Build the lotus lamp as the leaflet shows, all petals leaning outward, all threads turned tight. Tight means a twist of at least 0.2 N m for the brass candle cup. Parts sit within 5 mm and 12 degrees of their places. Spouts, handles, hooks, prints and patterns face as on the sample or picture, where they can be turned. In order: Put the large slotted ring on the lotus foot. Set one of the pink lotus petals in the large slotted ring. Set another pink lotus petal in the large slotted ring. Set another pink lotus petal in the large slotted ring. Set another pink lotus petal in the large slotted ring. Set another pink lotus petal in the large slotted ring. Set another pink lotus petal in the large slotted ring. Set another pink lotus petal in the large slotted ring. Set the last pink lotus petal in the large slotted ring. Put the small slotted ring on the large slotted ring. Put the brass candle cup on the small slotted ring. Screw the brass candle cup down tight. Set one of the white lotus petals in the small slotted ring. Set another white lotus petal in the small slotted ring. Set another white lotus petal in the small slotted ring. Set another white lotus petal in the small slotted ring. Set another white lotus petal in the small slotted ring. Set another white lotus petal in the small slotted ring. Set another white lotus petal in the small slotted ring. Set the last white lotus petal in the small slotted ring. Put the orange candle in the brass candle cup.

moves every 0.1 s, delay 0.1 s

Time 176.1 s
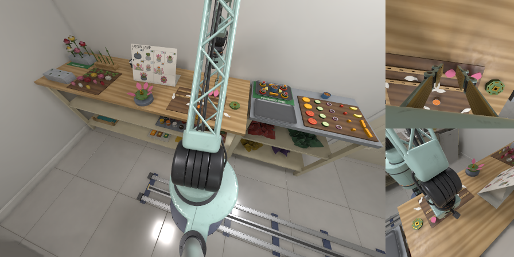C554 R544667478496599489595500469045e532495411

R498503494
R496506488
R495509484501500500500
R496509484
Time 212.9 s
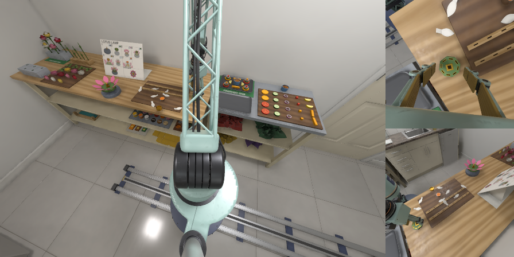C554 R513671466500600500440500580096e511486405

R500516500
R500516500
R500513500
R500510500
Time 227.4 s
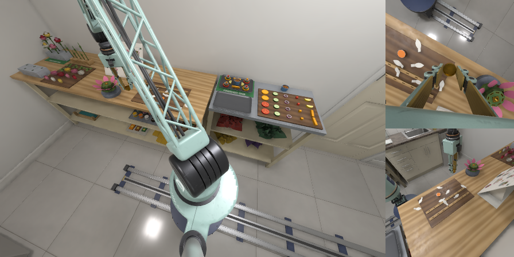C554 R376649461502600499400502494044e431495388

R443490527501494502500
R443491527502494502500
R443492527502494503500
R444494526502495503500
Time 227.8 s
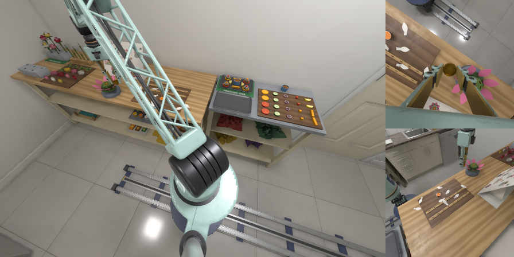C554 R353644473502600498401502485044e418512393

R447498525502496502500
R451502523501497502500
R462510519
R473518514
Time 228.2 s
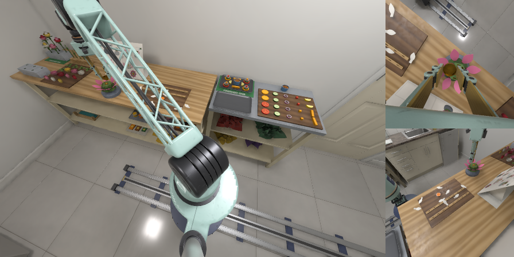C554 R330643483502600498402502479044e407536399

R485521508
R494517503
R500509500
R500504500
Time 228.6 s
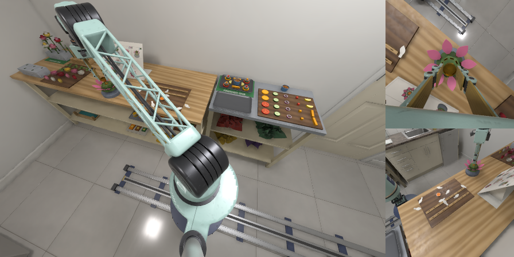C554 R326650485500600499402500479044e404542400

hold
hold
hold
hold
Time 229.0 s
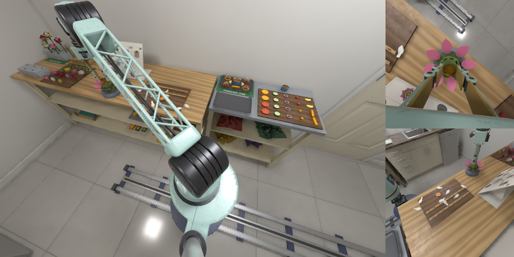C554 R326650485500600500402500480044e404542400

hold
R501500500
R501502500
R501504501
R500505501
R500505500
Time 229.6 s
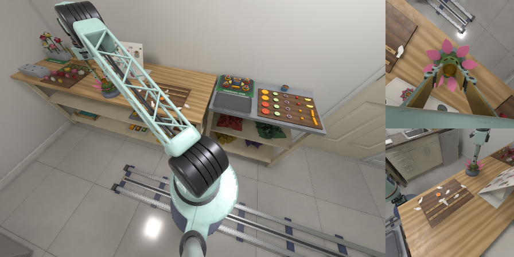C554 R326652486500600499402500479044e404543401

R500504499
R500503500
hold
hold
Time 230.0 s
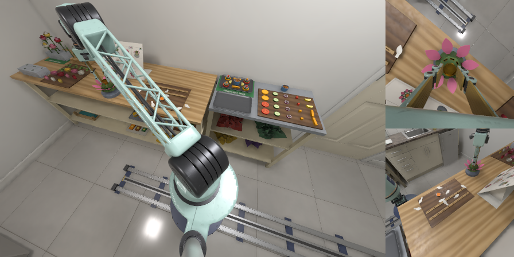C554 R326653486500600500402500480044e404543401

R500501500500505500500
R500501500500513500500
R500501500500525500500
R500501500500535500500
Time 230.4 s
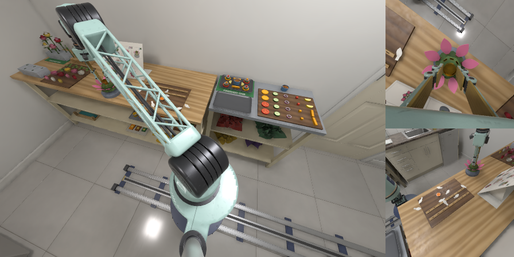C554 R326653486500600500400500492044e404543401

R500501500500541500500
R500501500500542500500
R500501500500542500500
R500501500500542500500
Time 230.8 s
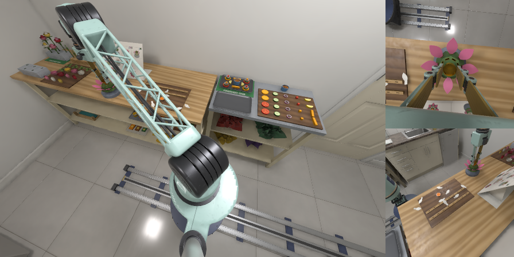C554 R326653486500600500413500549044e404543401

R500501500500542500500
R500501500500542500500
R500501500500542500500
R500501500500542500500
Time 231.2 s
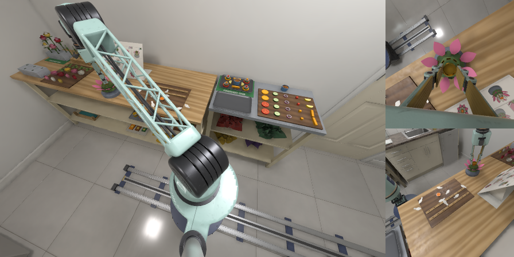C554 R326653486500600500458500591044e404542401

R500501500500541500500
R500501500500542500500
R500501500500542500500
R500501500500542500500
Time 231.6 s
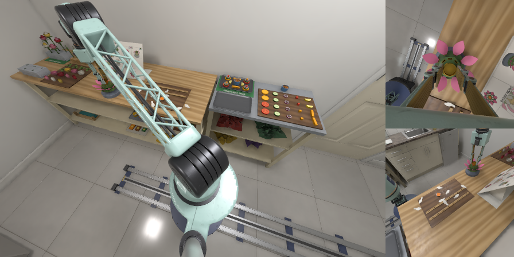C554 R326653485500600500518500598044e404542400

R500501500500542500500
R500501500500542500500
R500501501500542500500
R500501501500541500500
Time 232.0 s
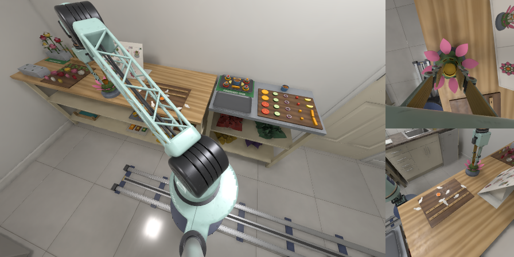C554 R326653485500600500577500564044e404542400

R500501501500541500500
R500501500500542500500
R500501501500542500500
R500501501500542500500
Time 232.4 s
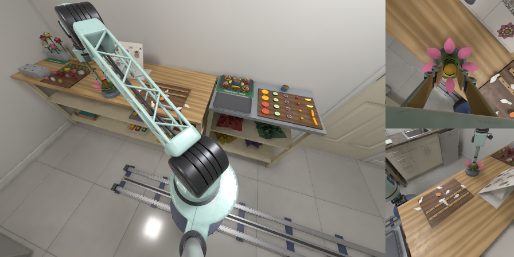C554 R326653485500600500599500516044e404543400

R500501501500542500500
R500501501500542500500
R500501501500542500500
R500501501500542500500
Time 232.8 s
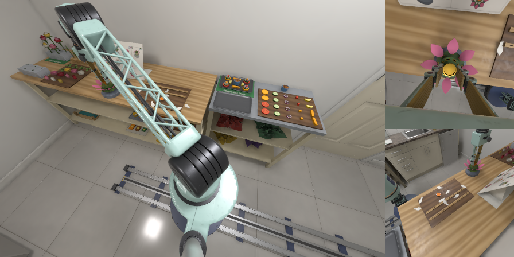C554 R326653485500600500589500455044e404543401

R500500501500541500500
R500500501500542500500
R501500500500542500500
R501500500500542500500
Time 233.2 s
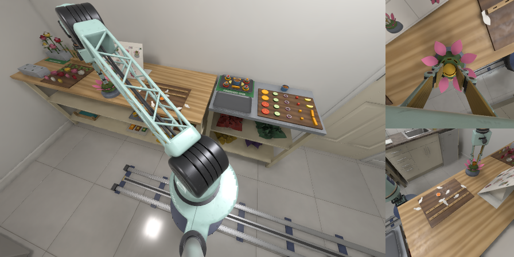C554 R326653485500600500541500409044e404543401

R501500500500542500500
R501500500500542500500
R501500500500541500500
R501500500500541500500
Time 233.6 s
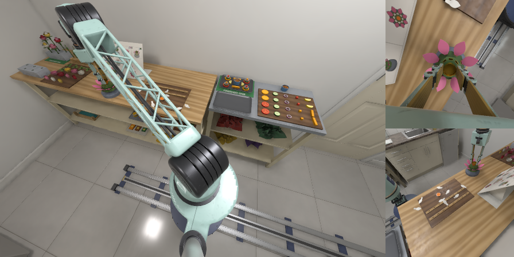C554 R326653485500600500488500401044e404543401

R501501500500539500510
R501501500500526500500
R500501500500508500500
R499500500500485500500
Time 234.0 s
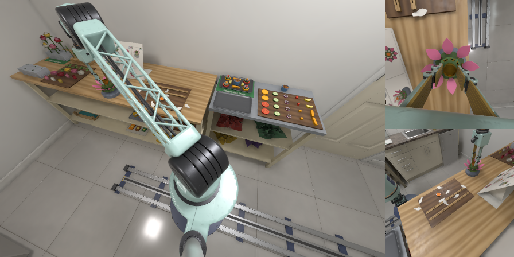C554 R326654485500600500445500416054e404543401

R500500500500467500500
R500500500500459500500
R500500500500458500500
R500500500500458500500
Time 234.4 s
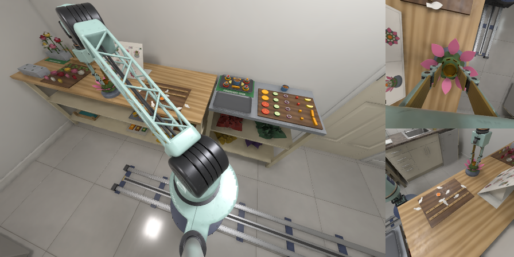C554 R326654486500600500488500401054e404543401

R500500500500458500500
R500499500500459500500
R500500500500459500500
R500501500500459500500
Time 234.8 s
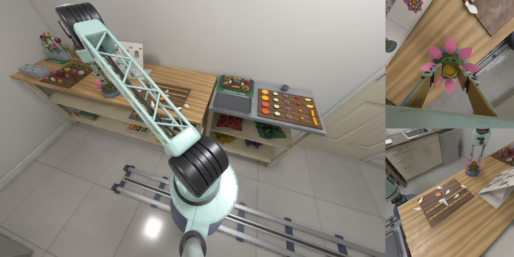C554 R326654486500600500554500416054e404543401

R500500500500459500500
R500499500500459500500
R500500500500458500500
R500500500500458500500
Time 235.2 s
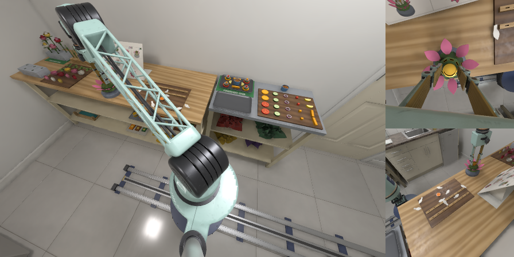C554 R326654486500600500590500455054e404543401

R500500500500459500500
R500500500500459500500
R500500500500459500500
R500500500500459500500
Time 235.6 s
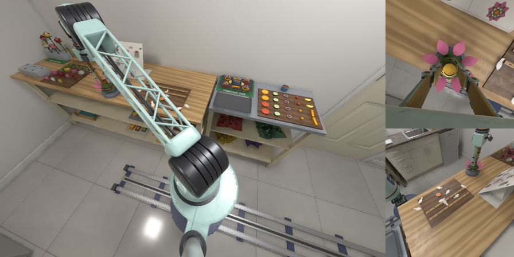C554 R326654485500600500597500523054e404543401

R500500500500459500500
R500500500500459500500
R500501500500458500500
R500500500500459500500
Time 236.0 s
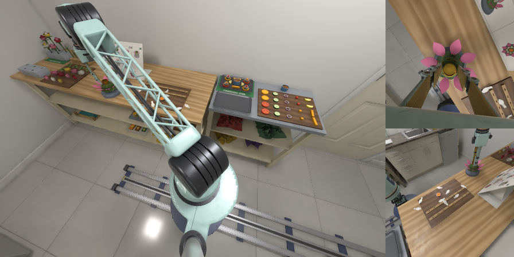C554 R326654485500600500573500569054e404543401

R500500500500459500500
R500500500500459500500
R500500500500459500500
R500500500500458500500
